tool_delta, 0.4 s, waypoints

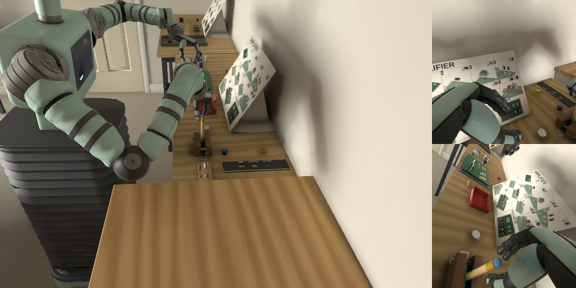R -28 521 878, 0 100 0, 51 0 86, 31, tips 13 17 104, 20 61 106, 5 62 105. L -88 431 1143, 5 77 -64, -100 0 -8, 31, tips 13 -17 104, 20 -61 106, 5 -61 105. Base. Camera 673, 2 59 81, 100 -3 0

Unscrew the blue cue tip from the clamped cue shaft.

R500501501500500499494t500503500i500495500m500496500 L499500500500500500501t500500500i500499500m500500500 B500500500
